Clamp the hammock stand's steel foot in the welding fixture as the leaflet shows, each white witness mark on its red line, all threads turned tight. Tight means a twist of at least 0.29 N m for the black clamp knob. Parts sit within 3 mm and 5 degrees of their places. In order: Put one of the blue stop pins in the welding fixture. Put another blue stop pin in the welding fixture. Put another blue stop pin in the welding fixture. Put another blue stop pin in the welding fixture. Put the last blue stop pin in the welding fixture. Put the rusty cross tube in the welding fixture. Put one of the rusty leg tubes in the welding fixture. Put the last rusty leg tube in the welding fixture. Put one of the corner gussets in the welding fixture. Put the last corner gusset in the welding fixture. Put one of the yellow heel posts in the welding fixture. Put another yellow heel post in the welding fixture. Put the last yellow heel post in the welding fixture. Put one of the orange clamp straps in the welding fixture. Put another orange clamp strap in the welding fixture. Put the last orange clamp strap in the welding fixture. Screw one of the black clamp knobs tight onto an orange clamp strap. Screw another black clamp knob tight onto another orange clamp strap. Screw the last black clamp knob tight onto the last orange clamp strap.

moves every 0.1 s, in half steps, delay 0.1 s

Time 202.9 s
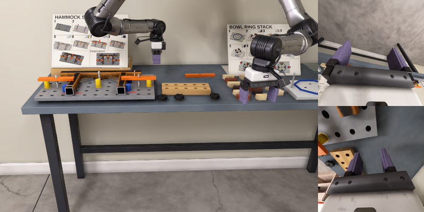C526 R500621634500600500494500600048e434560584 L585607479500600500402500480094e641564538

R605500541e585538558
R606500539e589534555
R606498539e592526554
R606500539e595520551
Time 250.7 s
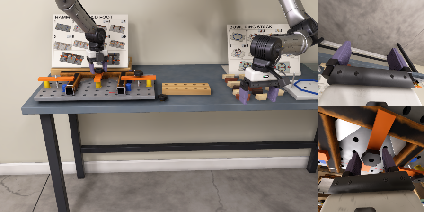C526 R425625605500600500587500550056e404517556 L584607479500600500402500480094e641564538

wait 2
R498500504
R498500504500480500500
R499500502500446500500
R500500500500420500500e503506490
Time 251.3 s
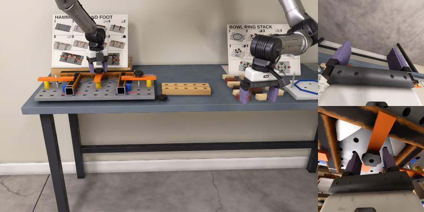C526 R425625605500600500584500554056e404517557 L584607479500600500402500480094e641564538

R500500500500412500500
R501500498500412500500
R500498500500412500500
R500500500500410500500
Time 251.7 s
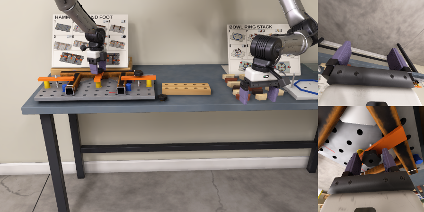C526 R425625605500600500529500596056e405518555 L584607479500600500402500480094e641564538

R500500500500410500500
R500500500500412500500
R500500500500412500500
R500500500500430500500
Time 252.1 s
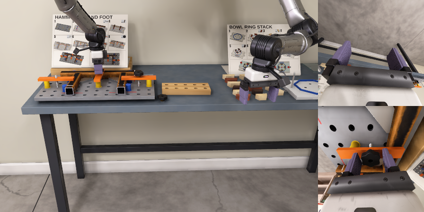C526 R425625605500600500463500593056e405518554 L584607479500600500402500480094e641564538

R500500500500466500500
hold
hold
R500500500500500500460
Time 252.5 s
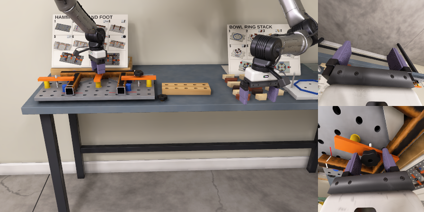C526 R425625605500600500443500582056e405518554 L584607479500600500402500480094e641564538

R500500500500500500460
R500500500500500500460
hold
R500500500500500500460
R498500504500500500460
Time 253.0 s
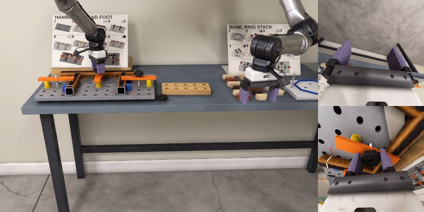C526 R425625605500600500442500582045e405518554 L585607479500600500402500480094e641564538

R498500504500500500490
R498500504500500500490
R498500504500524500490e502504496
R498500504500562500500
R499500502500594500500
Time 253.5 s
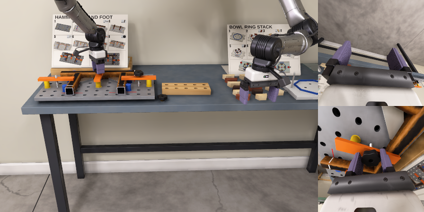C526 R425625605500600499459501591045e405519554 L585607479500600500402500480094e641564538

R499500502500604500500
R497498501500604500490
R497498501500604500490
R502500501500606500490
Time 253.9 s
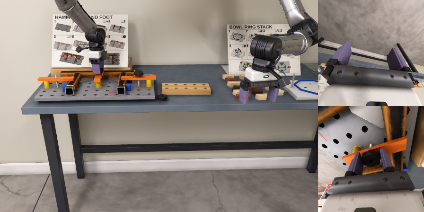C526 R425625605500600500531500595046e405517555 L584607479500600500402500480094e641564538

R502500501500606500490
R500500500498604499490
R500500500498606499490e500500500
R499500497500582500490
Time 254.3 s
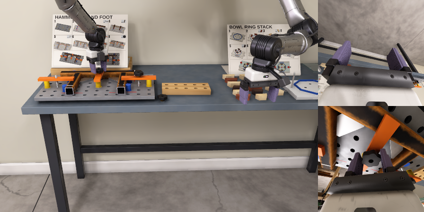C526 R425625606500600500588500548044e404517556 L584607479500600500402500480094e641564538

R499500497500542500490
R499500497500516500490
R499500497500506500490
hold
